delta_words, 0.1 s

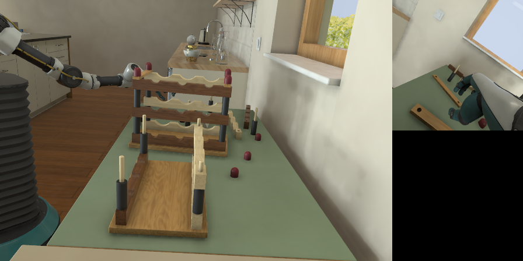R -124 367 1631, 45 88 16, 87 -47 12, 39, tips 15 20 124, 24 74 126, 6 74 125, -10 40 66, -21 39 59. Base. Camera 455, 2 32 95, 100 -7 0

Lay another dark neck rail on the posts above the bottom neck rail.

R left 32 down 5 near 7 tipnear 3 cw 4 tipleft 9t500500500r500500500l500500500 B500500500
